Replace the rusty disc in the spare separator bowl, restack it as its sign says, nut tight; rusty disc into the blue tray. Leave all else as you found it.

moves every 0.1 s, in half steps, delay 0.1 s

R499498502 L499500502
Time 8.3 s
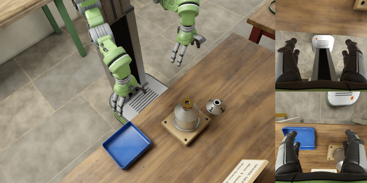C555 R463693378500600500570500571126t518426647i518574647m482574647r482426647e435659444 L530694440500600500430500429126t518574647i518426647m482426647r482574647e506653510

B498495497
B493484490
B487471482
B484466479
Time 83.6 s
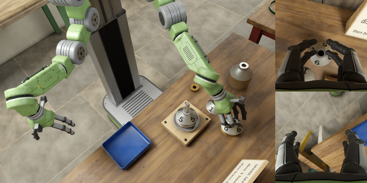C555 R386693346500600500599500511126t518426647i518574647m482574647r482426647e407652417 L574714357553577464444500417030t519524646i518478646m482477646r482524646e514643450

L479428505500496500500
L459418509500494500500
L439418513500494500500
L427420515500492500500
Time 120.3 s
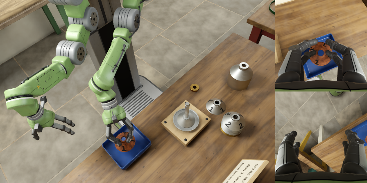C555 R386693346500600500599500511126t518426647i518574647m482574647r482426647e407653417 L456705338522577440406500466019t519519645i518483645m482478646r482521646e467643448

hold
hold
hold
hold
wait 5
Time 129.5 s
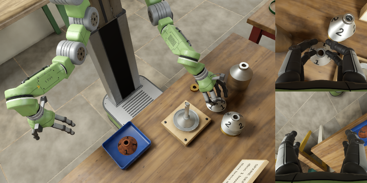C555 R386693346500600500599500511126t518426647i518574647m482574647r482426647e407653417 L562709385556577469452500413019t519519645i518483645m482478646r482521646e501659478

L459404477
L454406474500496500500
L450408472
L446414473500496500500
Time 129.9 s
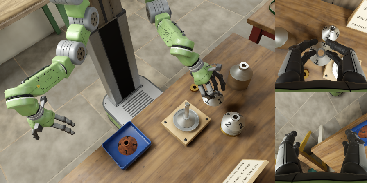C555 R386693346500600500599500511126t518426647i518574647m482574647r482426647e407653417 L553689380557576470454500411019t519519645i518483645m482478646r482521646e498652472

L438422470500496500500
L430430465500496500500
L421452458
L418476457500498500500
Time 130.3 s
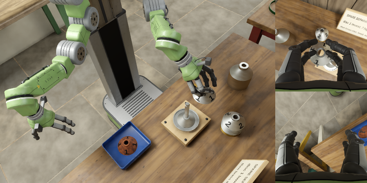C555 R386693346500600500599500511126t518426647i518574647m482574647r482426647e407653417 L539673373558576471456500410019t519519645i518483645m482478646r482521646e493644464

L430492465499496502500
L450496474
L474498489
L492498499
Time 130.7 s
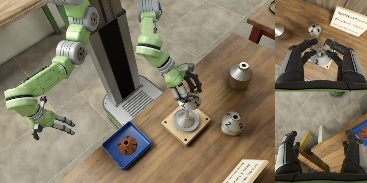C555 R386693346500600500599500511126t518426647i518574647m482574647r482426647e407653417 L526672365558577473458500409019t519519645i518483645m482478646r482521646e489640458

hold
hold
hold
hold
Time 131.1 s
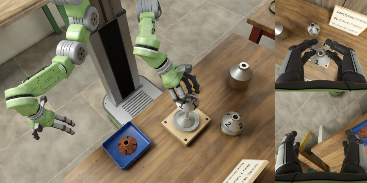C555 R386693346500600500599500511126t518426647i518574647m482574647r482426647e407653417 L525672365558577472458500409019t519519645i518483645m482478646r482521646e489640458

hold
hold
hold
hold
hold
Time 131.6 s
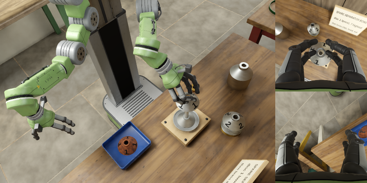C555 R386693346500600500599500511126t518426647i518574647m482574647r482426647e407653417 L525672365558577472458500409019t519519645i518483645m482478646r482521646e489640458

L501520503
L501542503
L501554504
L501552504
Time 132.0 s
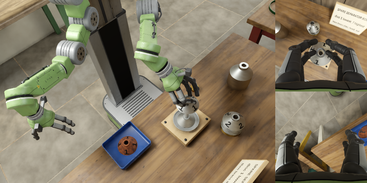C555 R386693346500600500599500511126t518426647i518574647m482574647r482426647e407653417 L526679365558577473458500409019t519519645i518483645m482478646r482521646e489644458

L499552504
L499556502500500500500
L499570502
L501584503
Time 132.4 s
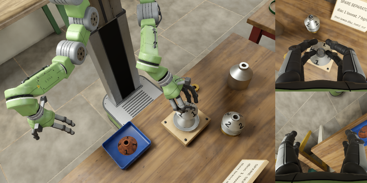C555 R386693346500600500599500511126t518426647i518574647m482574647r482426647e407653417 L525692365558577473458500409019t519519645i518483645m482478646r482521646e489648459

L501584504
L501568504
L499546504
L499530504
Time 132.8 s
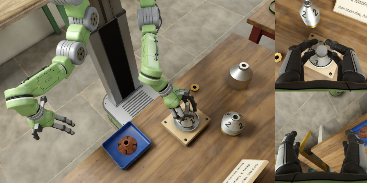C555 R386693346500600500599500511126t518426647i518574647m482574647r482426647e407653417 L525708365558577473458500409019t519519645i518483645m482479646r482521646e489653459

L501514503
hold
L501500504
hold
hold
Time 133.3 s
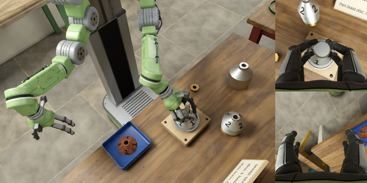C555 R386693346500600500599500511126t518426647i518574647m482574647r482426647e407653417 L526709365558577473458500409019t519519645i518483645m482478646r482521646e489654459

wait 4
L499498502t500501500i500498500m500504499r500497499
L499496502t500506501i500493501m500498500r500502500
Lt500512502i500486502m500491501r500510501
L501492503t500514502i500485502m500488501r500512501
L501472503t500510501
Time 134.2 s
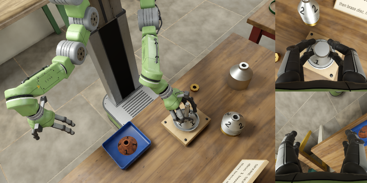C555 R386693346500600500599500511126t518426647i518574647m482574647r482426647e407653417 L525709365558577473458500409041t519529647i518472646m482472646r482528647e489653459

L501446504
L501416503
L501396503
L503386503500502500500i500499500
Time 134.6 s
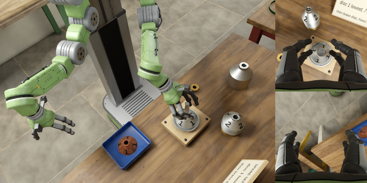C555 R386693346500600500599500511126t518426647i518574647m482574647r482426647e407653417 L526693365558577472457500410051t519534647i518467647m482467647r482533647e489649460

L513390500
L548420495500504500500e520460484
L584458489501506498500e537472483
L604498487500508500500e546490484
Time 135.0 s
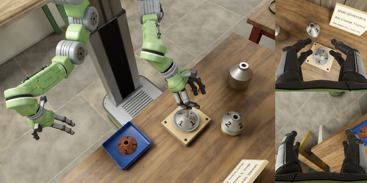C555 R386693346500600500599500511126t518426647i518574647m482574647r482426647e407652417 L535676363557576471454500411052t519534647i518466647m482467647r482533647e493642458

L606528488500510500500e548502489
L601548488500510500500
L595560488498508499500
L588566490498508499500
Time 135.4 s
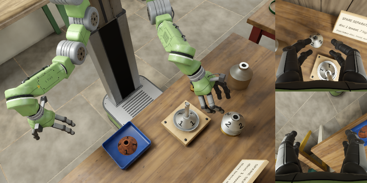C555 R386693346500600500599500511126t518426647i518574647m482574647r482426647e407653417 L557686360555577468449501414052t519534647i518466647m482467647r482533647e503643455

L585566491498510499500
L575558492498508499500
L559546495498506499500
L532526498
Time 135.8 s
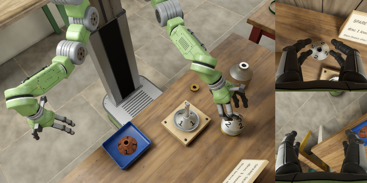C555 R386693346500600500599500511126t518426647i518574647m482574647r482426647e407653417 L573698357554577465444501417052t519534647i518466647m482467647r482533647e512643452

hold
hold
hold
L499498502
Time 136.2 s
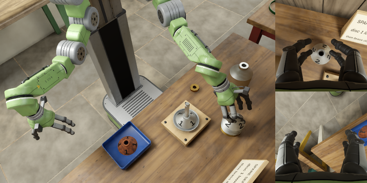C555 R386693346500600500599500511126t518426647i518574647m482574647r482426647e407653417 L574699357553577464444501417052t519534647i518466647m482467647r482533647e513643452

hold
L499506502t500494500i500505500m500505500r500495500
L497520503
L496528505t500494500i500505500m500505500r500495500
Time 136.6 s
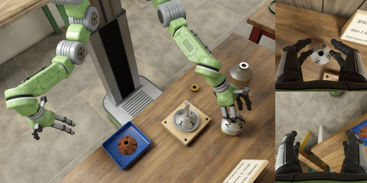C555 R386693346500600500599500511126t518426647i518574647m482574647r482426647e407653417 L574701357553577464444501417045t519530647i518469647m482470647r482531647e513643451

L496526505497502501500t500497499m500503499r500497499
L499516504t500494498i500509498m500509498r500491498
L501508504500500500500t500499500i500502500m500502500r500498500
hold
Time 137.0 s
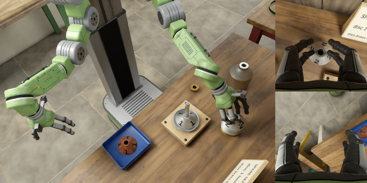C555 R386693346500600500599500511126t518426647i518574647m482574647r482426647e407653417 L574705357553577464443500418033t519525646i518476646m482476646r482524646e513645452

Lm500497501r500503501
hold
Lt500494500i500506500m500505500r500494500
L499500504t500488500i500512500m500512500r500488500
Lt500497499i500505499m500504499r500496499
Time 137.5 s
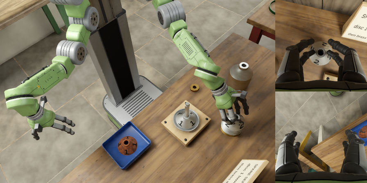C555 R386693346500600500599500511126t518426647i518574647m482574647r482426647e407653417 L573705357553577464443500418027t519521647i518478647m482476647r482523647e513645451

Lt500497499i500506498m500507498r500493498
Lt500500498m500507497r500493497
Lt500498499
hold
Lr500494498
hold
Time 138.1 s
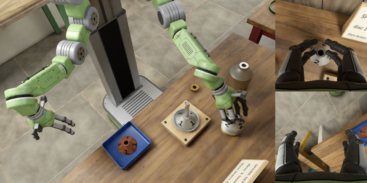C555 R386693346500600500599500511126t518426647i518574647m482574647r482426647e407653417 L573705357553577464443500418018t519518645i518484645m482477646r482522646e513645451

hold
L501496504
L499488504
L497464503
L492432504498498499500
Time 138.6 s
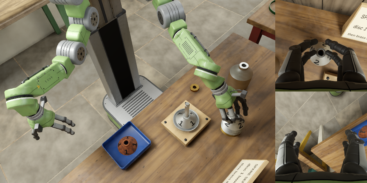C555 R386693346500600500599500511126t518426647i518574647m482574647r482426647e407653417 L573702357553577464444500417018t519518645i518484645m482478646r482521646e512644452

L472414507500494500500
L445416513500492500500
L423422514500492500500
L410432516500492500500
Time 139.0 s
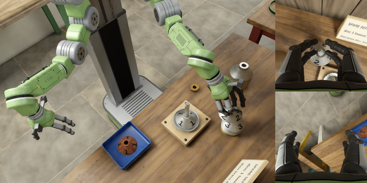C555 R386693346500600500599500511126t518426647i518574647m482574647r482426647e407653417 L563685359555576466447499415018t519518645i518484645m482479646r482521646e506642455

L406438516500490500500
L403444517502490501500
L399456518502490501500
L394472519502490501500
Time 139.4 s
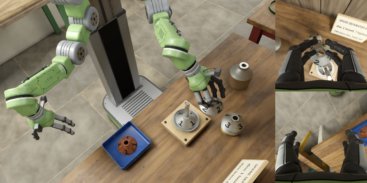C555 R386693346500600500599500511126t518426647i518574647m482574647r482426647e407653417 L542673362557576469453499412018t519518645i518484645m482479646r482521646e496641457

L405486518502492501500
L423494514500494500500
L450498510500496500500
hold
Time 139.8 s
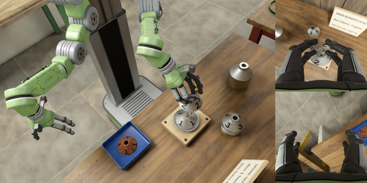C555 R386693346500600500599500511126t518426647i518574647m482574647r482426647e407653417 L526672365558576472457500410018t519518645i518484645m482479646r482521646e489641458

hold
L501500503
hold
hold
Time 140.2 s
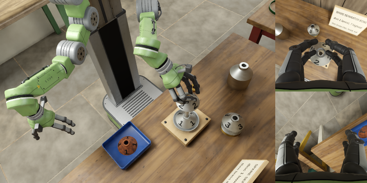C555 R386693346500600500599500511126t518426647i518574647m482574647r482426647e407653417 L525672365558577472457500410018t519518645i518484645m482479646r482521646e489640458

L499498504
L499498504
hold
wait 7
L501520504
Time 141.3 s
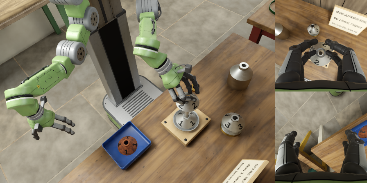C555 R386693346500600500599500511126t518426647i518574647m482574647r482426647e407653417 L525672365558576472457500410018t519518645i518484645m482479646r482521646e489640458

L501540504500498500500
L501552504
L499550502
L501550504
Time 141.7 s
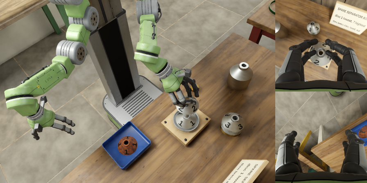C555 R386693346500600500599500511126t518426647i518574647m482574647r482426647e407653417 L525681365558577473458500409018t519518645i518484645m482479646r482521646e489645459

L501550504
L501566504
L499578502
L499574502
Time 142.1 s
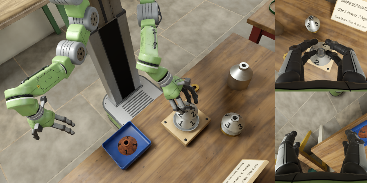C555 R386693346500600500599500511126t518426647i518574647m482574647r482426647e407653417 L525694365558577473458500409018t519518645i518484645m482479646r482521646e489650459

L499560502
L501544504
L499530504
L499514504
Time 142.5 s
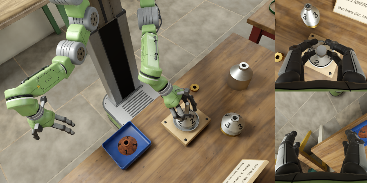C555 R386693346500600500599500511126t518426647i518574647m482574647r482426647e407653417 L525706365558576473458500409018t519518645i518484645m482479646r482521646e489653459

hold
L501500504
hold
hold
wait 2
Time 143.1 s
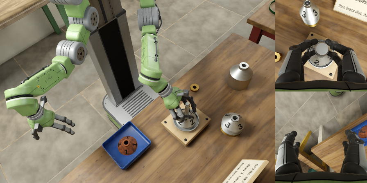C555 R386693346500600500599500511126t518426647i518574647m482574647r482426647e407653417 L525707365558577473458500409018t519518645i518484645m482479646r482521646e489653459

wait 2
L501498503t500502500i500498500m500503499r500497499
L501496503t500508501i500491501m500497500r500504500
Lt500514502i500485502m500490501r500510501
L501492503t500513502i500484502m500488501r500512501
L499474504t500509501i500489501
L499448504t500504500
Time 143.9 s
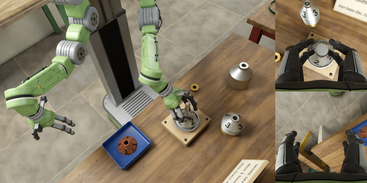C555 R386693346500600500599500511126t518426647i518574647m482574647r482426647e407653417 L525706365558577473458500409046t519532647i518470647m482470647r482531647e489653460

L499418502
L501398503
L508390503500502500500
L521396501
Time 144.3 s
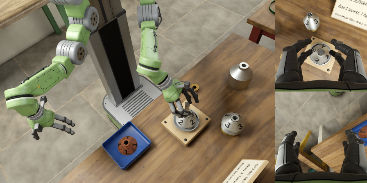C555 R386693346500600500599500511126t518426647i518574647m482574647r482426647e407653417 L525688365558576472457500410052t519534647i518466647m482467647r482534647e489647459

Re499502497 L557430494500504500500e525462488
L591470489500508500500
L606512488500508500500
L604538487500508500500
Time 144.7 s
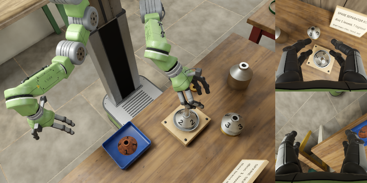C555 R386693346500600500599500511126t518426647i518574647m482574647r482426647e407653417 L539677363557577470453500412052t519534647i518466647m482467647r482534647e496642457

L595556488500508500500
L586566489498510499500
L584570491498510499500
L582570490498508499500
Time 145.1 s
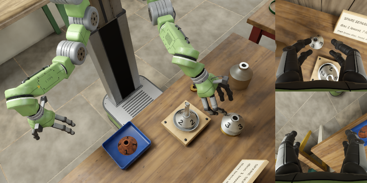C555 R386693346500600500599500511126t518426647i518574647m482574647r482426647e407653417 L559689359555577467448500415052t519534647i518466647m482466647r482534647e506644455

L572560493498508499500
L554550495498506499500
L530528498498504499500
hold
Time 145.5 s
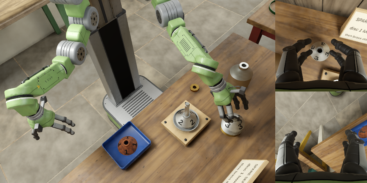C555 R386693346500600500599500511126t518426647i518574647m482574647r482426647e407653417 L573701357553577465445500417052t519534647i518466647m482466647r482534647e512643452

hold
hold
L499512504t500497500i500503500m500503500r500497500
L499528504t500494500i500505500m500505500r500495500
